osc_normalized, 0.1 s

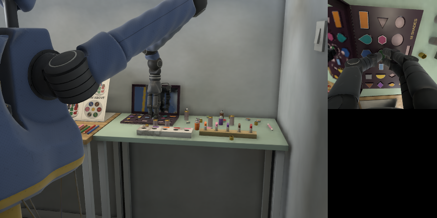R 778 -71 39, -5 -1 -100, -96 -27 5, 0, tips 0 -12 176, 15 9 178, -15 11 178. Base. Camera -599 -966 459, 83 51 -24, 52 -86 -1

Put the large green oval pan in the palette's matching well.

[0.000, 0.000, -0.012, 0.000, 0.000, 0.000, 1.00, 0.000, 0.000, 0.000, 0.000, 0.000, 0.000, 0.000, 0.000, 0.000, 0.000, 0.000, 0.000]
